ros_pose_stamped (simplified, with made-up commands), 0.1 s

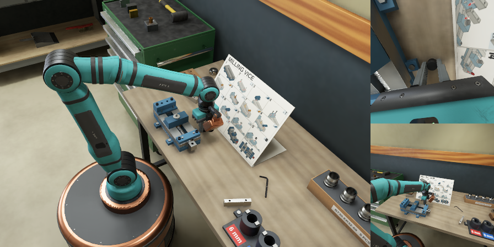R 445 -121 835, 0 0 -100, 100 0 0, 24. Camera -142 -941 1842, 36 62 -70, 87 -50 1
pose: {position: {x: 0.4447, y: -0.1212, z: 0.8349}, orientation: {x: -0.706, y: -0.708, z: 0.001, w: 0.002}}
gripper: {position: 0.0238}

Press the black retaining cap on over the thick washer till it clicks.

pose: {position: {x: 0.4447, y: -0.1209, z: 0.8508}, orientation: {x: -0.706, y: -0.708, z: 0.001, w: 0.002}}
gripper: {position: 0.0004}
